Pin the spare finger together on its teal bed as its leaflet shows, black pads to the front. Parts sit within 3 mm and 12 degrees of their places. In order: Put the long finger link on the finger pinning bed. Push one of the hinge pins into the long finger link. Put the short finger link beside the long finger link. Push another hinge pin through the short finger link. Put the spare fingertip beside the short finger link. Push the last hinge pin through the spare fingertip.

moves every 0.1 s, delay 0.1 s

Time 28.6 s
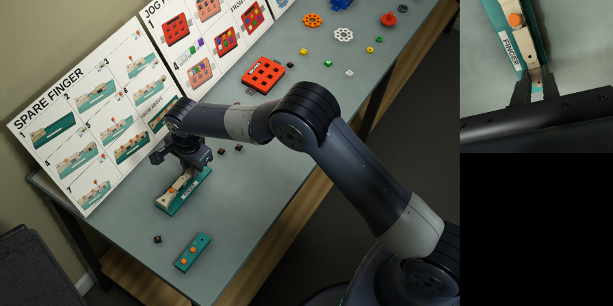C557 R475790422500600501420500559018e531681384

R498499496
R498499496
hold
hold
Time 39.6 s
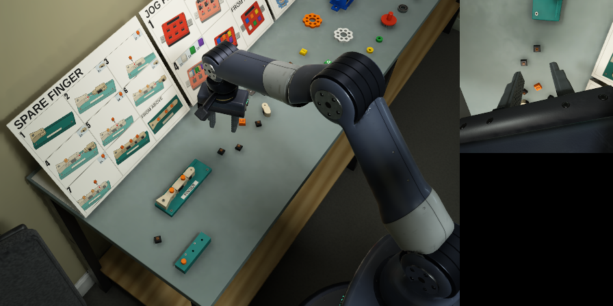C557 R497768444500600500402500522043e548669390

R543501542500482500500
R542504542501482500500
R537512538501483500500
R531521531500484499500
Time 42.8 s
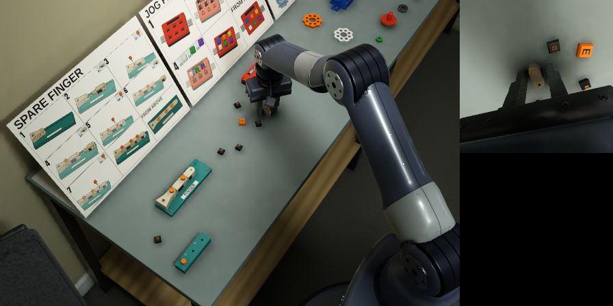C557 R524793473500600500404500472027e557686412

hold
hold
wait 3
R500493499
R500486498
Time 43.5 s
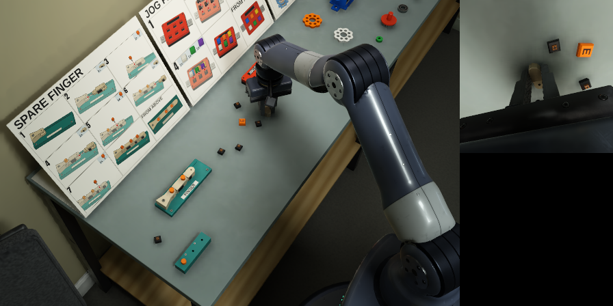C557 R524793473500600500404500472018e557686412

R497479495501499500500
R493475492500496500500
R490476489500488500500
R488482487500480500500
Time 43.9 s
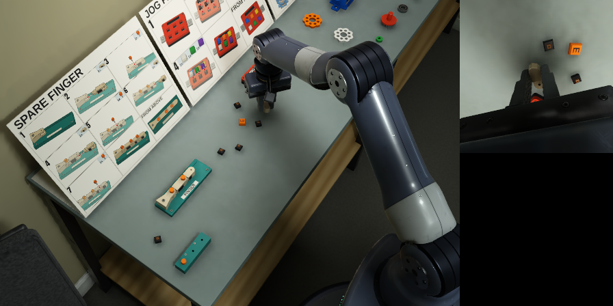C557 R522785471500600500405500470018e558681409

R483488482500472500500
R478492477499466500500
R476496475499464500500
R476498475500464500500
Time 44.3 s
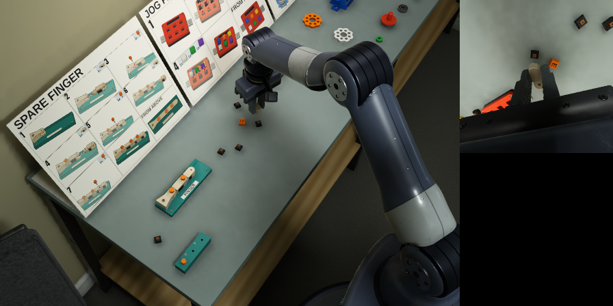C557 R515779464500600500424500435018e555676404

R476499474500464500500
R475499474500463500500
R475499475500463500500
R475499475500463500500
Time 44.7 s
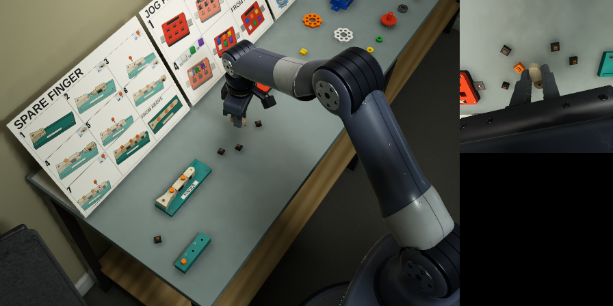C557 R504779453500600500469500405018e549675398

R476499475500464500500
R476500475500464500500
R475501475500463500500
R476503475500463500500
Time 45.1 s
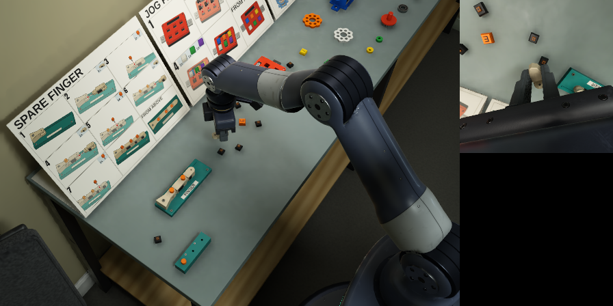C557 R493779442500600500524500403018e544674392

R479509478500465500500
R483515482500468500500
R489516488500474500500
R494514493500481500500
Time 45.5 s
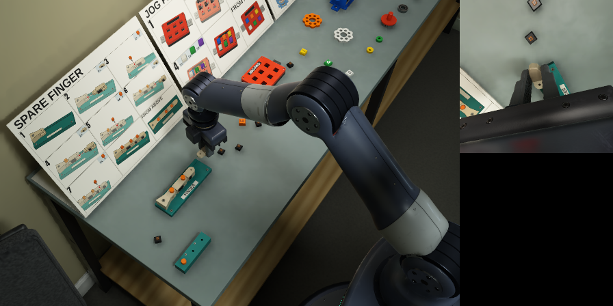C557 R483783432500600501570500428018e538677389

R498508497500489500500
hold
hold
hold
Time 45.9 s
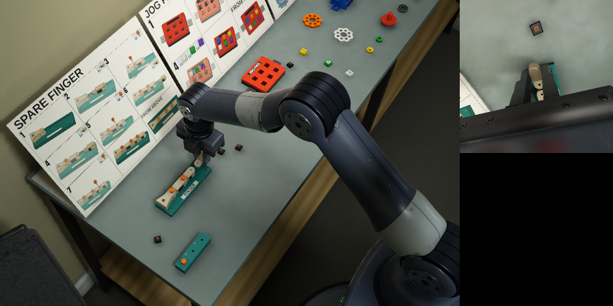C557 R482787431500600501582500443018e536679388

hold
hold
hold
R502499500
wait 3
R500501500500501500500
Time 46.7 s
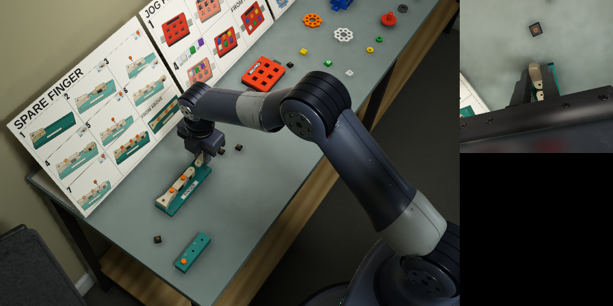C557 R482787431500600501582500442018e536679388

R499503499500502500500
R499504499500502500500
R499504499
R499504498
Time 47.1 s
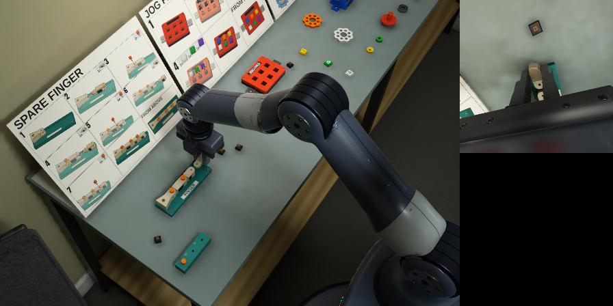C557 R481789431501600501580500440018e535680389

R499503497
R499502497
R498501496
R498501495
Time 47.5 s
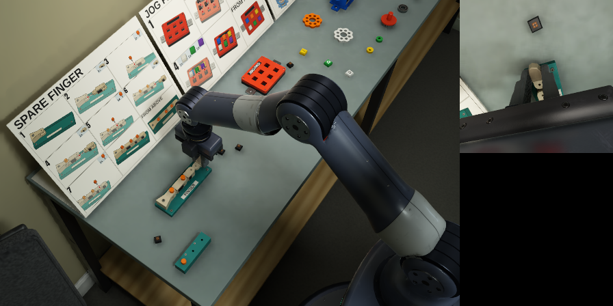C557 R480790430500600501580500440018e535680388

R497501495
R497501495
R497501495
R498501495
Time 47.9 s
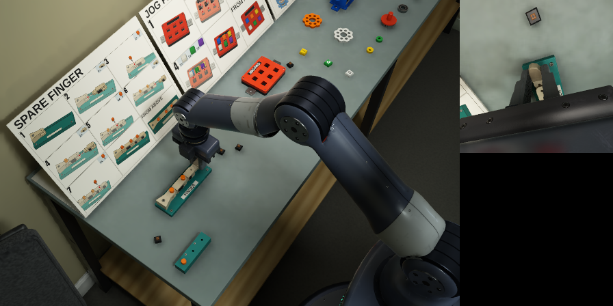C557 R479790428500600501580500440018e534681388

R498501495
R499500496
R500500497
hold
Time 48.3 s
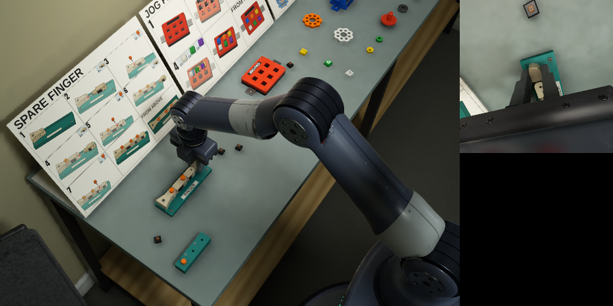C557 R478790426500600501580500440018e533681387

hold
hold
R501500500500500500511
hold
hold
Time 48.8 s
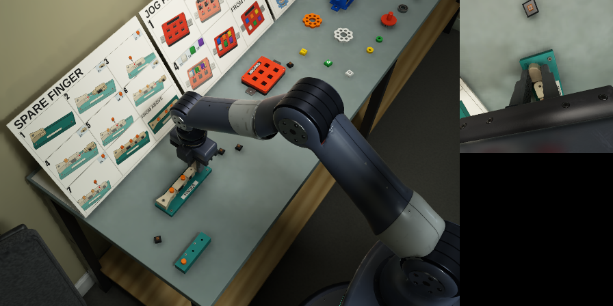C557 R478790426500600501580500440022e533681387

hold
R501498500
R501495500
R501491500
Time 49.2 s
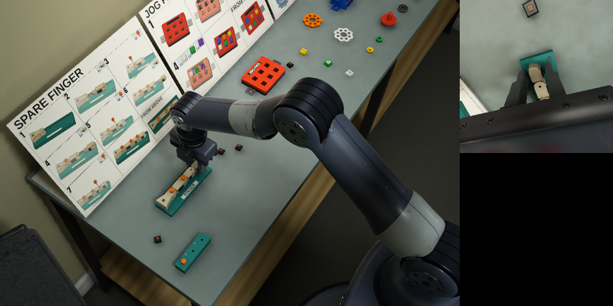C557 R478790426501600501580500440029e533681387

R501488500
R501484498
R500475493
R499468485
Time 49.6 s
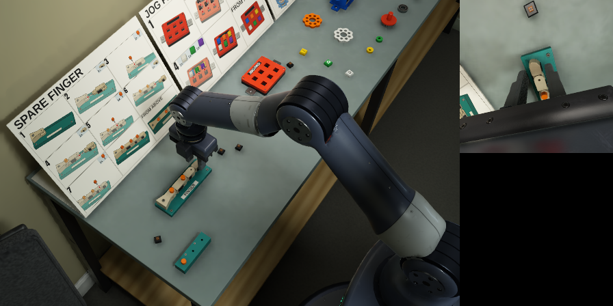C557 R478784426500600501580500440029e534678386

R499464474
R498468462
R498479451
R497489444
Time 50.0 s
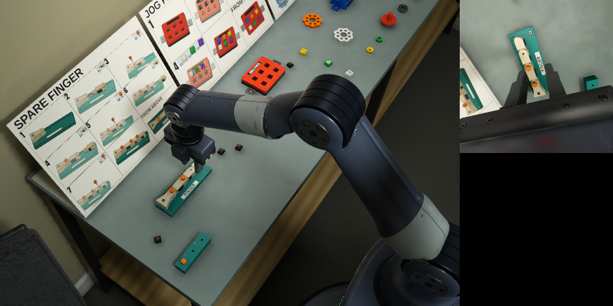C557 R477770412500600501580500440029e538668377

R496495442499499500500
R496499441
R497501442
R497505444
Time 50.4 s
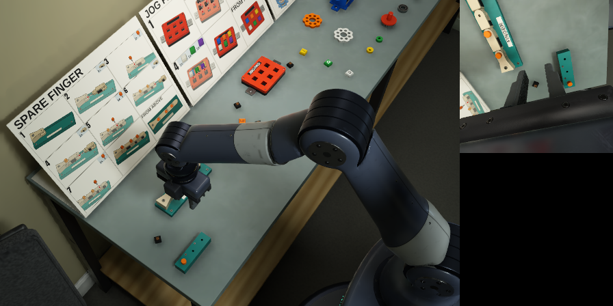C557 R475769387501600501581500441029e539661364

R498514448
R498522458499499501500
R499526471
R500525481
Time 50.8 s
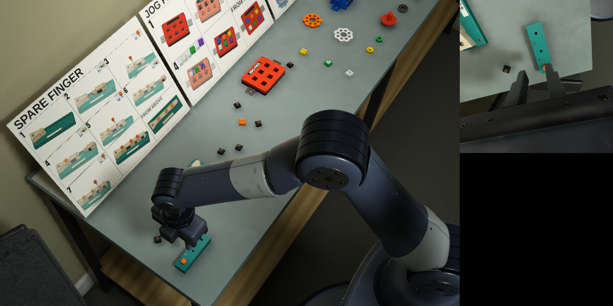C557 R474776367500600500581500442029e537661355

R500520488
R500513493
R501506497
hold
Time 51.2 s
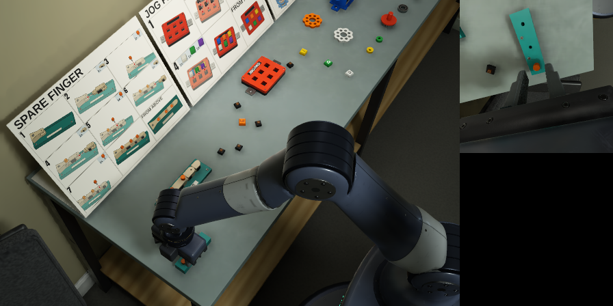C557 R473784362500600500581500442029e532665353

hold
hold
R501504501
R501509501
R501510501
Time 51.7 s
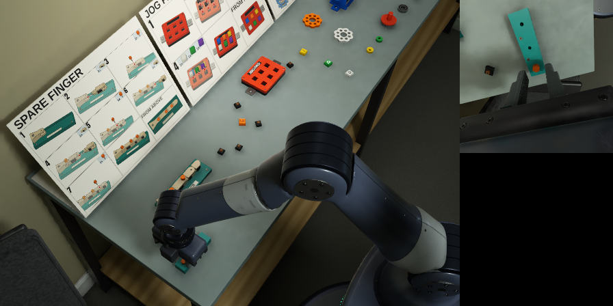C557 R474785362500600500581500442029e532665353

R501508500
R501505500
R501503500
R501501500
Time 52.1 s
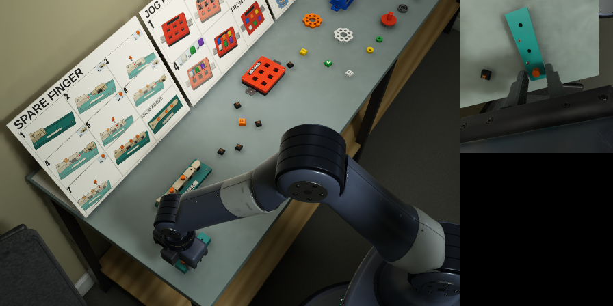C557 R473788362500600500581500442029e530667353

hold
hold
R501499500500500500471
hold
hold
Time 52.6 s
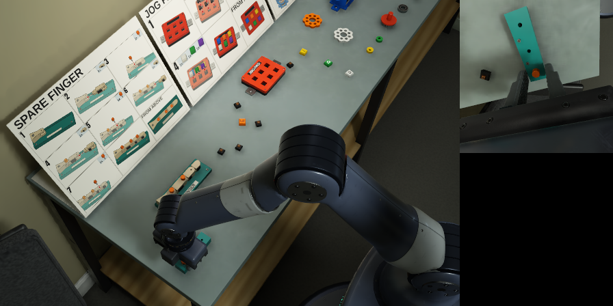C557 R473789362500600500581500442025e530667353

hold
hold
hold
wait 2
R501495501
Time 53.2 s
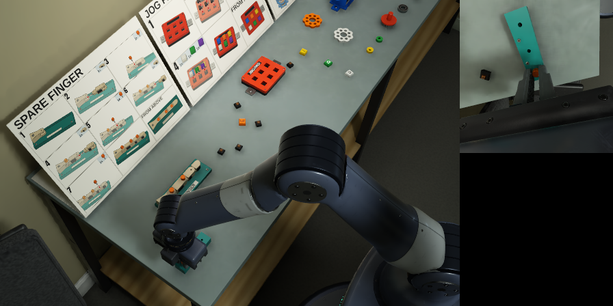C557 R473789362500600500581500442010e530667353

R501491501
R501487500
R501483501
R501475507
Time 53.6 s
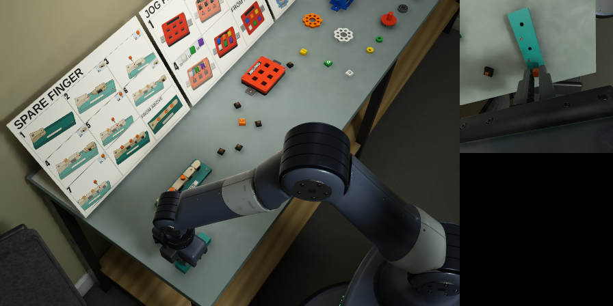C557 R473785362500600500581500442010e531666353

R502468515
R502466529
R502470542
R503480555
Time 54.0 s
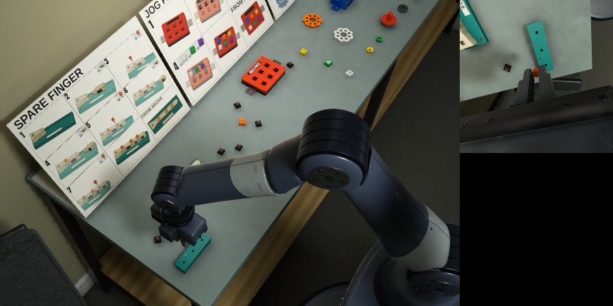C557 R474772371500600500581500442010e537661355

R503491561
R502498562
R502500563
R503504561
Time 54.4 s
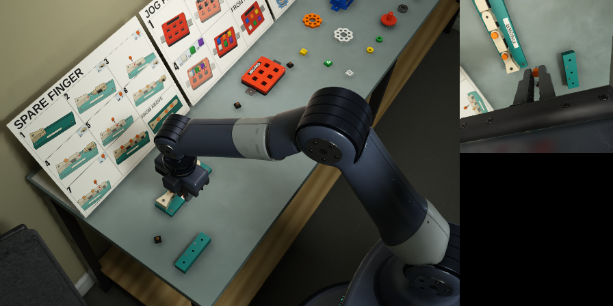C557 R474768397500600499581500442010e539663366

R503510555
R503518543
R502523530
R501522517
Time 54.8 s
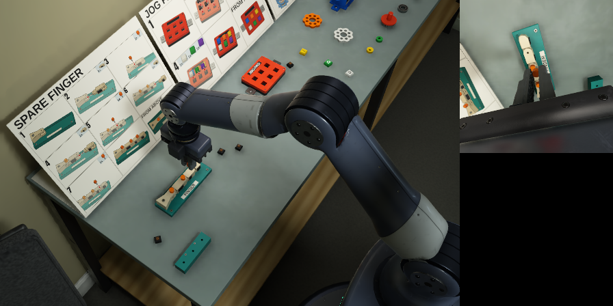C557 R475774418500600499581499442010e537671379

R501517510501500500500
R501509504
hold
hold
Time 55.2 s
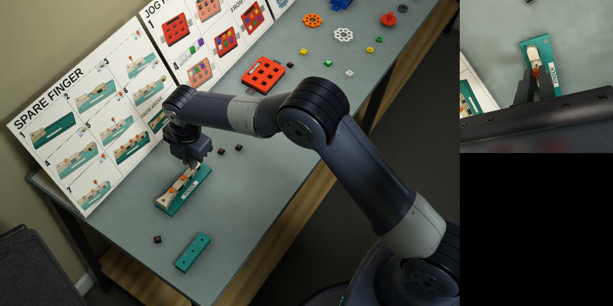C557 R475780422500600500581500442010e534676383

R501499500
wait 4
R501500499
R501501499
R500502499
R500502499
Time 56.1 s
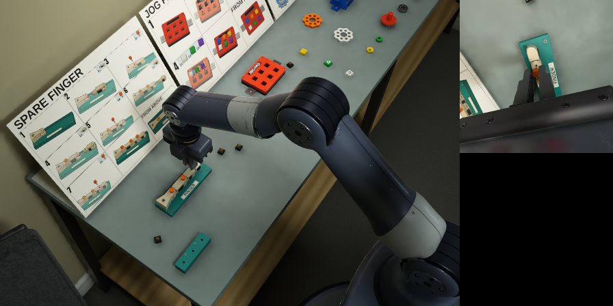C557 R475781422500600500581500442010e534676383

R501502500
R501502500
R501503500
R501504500
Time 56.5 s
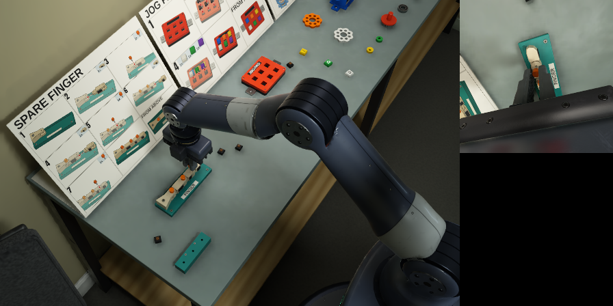C557 R475782422500600500581500442010e534677383

R501505500
R501505500
R501504500
R501504499
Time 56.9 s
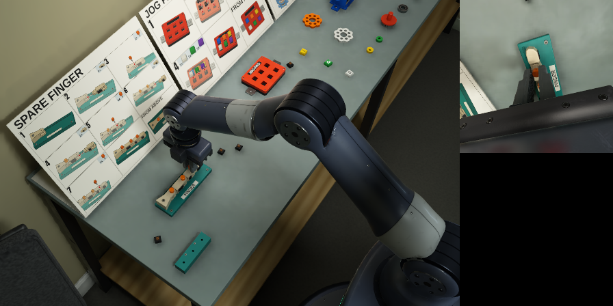C557 R475784422500600500581500442010e533678384

R501505499
R501504500
R501503500
hold
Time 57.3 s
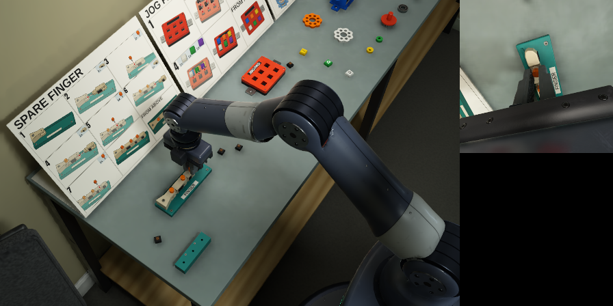C557 R475786422500600500581500442010e532679384

hold
R501500500
R501500500500501500519
R501499500
R501499500500500500500
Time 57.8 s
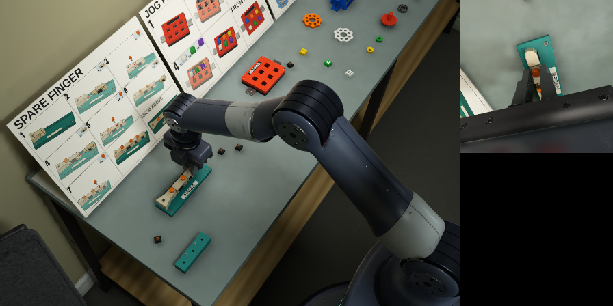C557 R475786422500600500581500441018e532679384

hold
hold
R501496500
R501493500
R501490500
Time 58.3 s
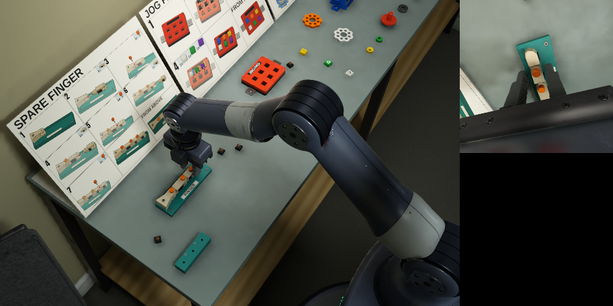C557 R475786422500600500581500441029e533679384

R501487500500500500540
R502480499500500500540
R503473498500500500540
R507467496500500500540
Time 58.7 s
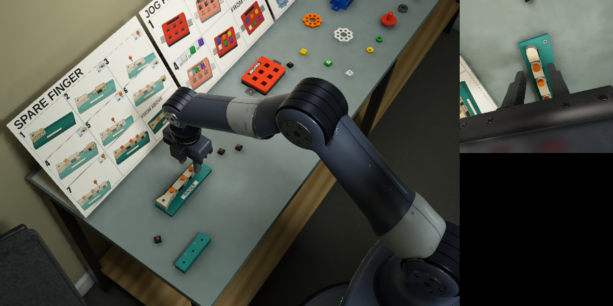C557 R475780422500600500581500441040e534676383

R510466493500500500540
R511470492500500500540
R510475493500500500540
R509481494499500500534
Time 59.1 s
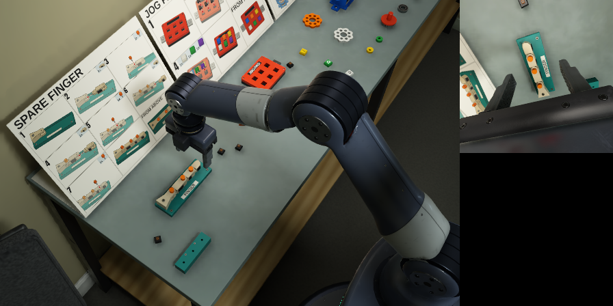C557 R478767419500600500581500441076e540667379

R507486495
R504493498
hold
hold
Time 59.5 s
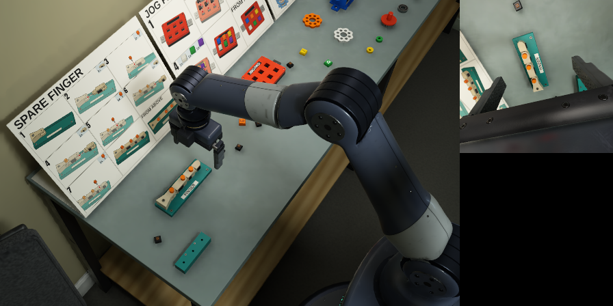C557 R481761418500600500581500441110e544663376

hold
hold
hold
hold
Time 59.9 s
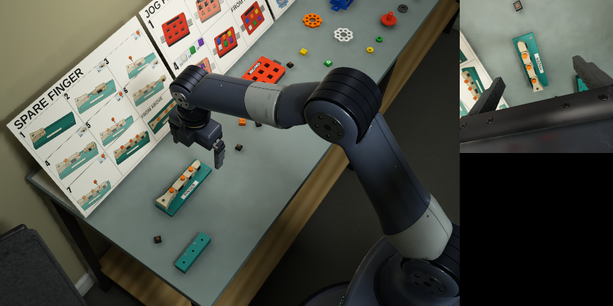C557 R481761418500600499581500441110e543663377

hold
hold
hold
hold
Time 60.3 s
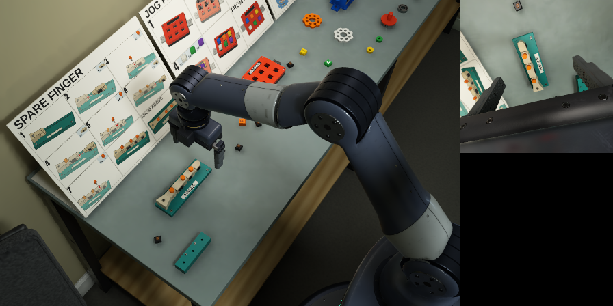C557 R481761418500600499581500441110e543663377

done
